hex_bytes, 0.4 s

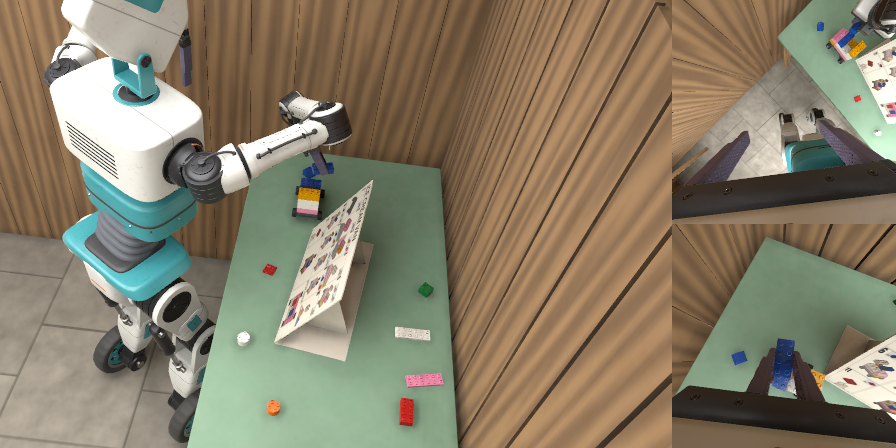R 100 1293 1418, 40 91 8, 18 1 -98, 31. L -335 986 1410, 0 100 0, 78 0 -62, 128. Base. Camera 2182, 8 74 67, 99 -11 0

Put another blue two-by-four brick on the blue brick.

68A8637E36F17FFA78FFB800800800800800800000800800800
